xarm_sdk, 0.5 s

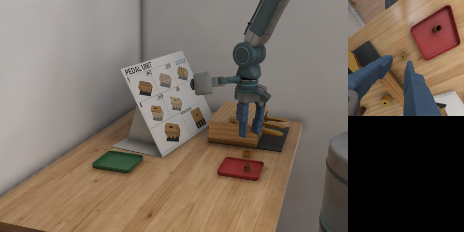R 209 433 80, 2 0 -100, -73 69 -1, 33. Base. Camera -1160 123 561, 89 35 -30, 38 -93 2
arm.set_servo_cartesian([209.4, 433.3, 80.1, -179.5, 0.7, -133.3])
arm.set_gripper_position(312)
base.move(0.0, 0.0, 0.0)

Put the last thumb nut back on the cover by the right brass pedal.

arm.set_servo_cartesian([203.2, 428.1, 51.1, -179.6, 0.4, -117.1])
base.move(-0.1, 0.0, 0.0)
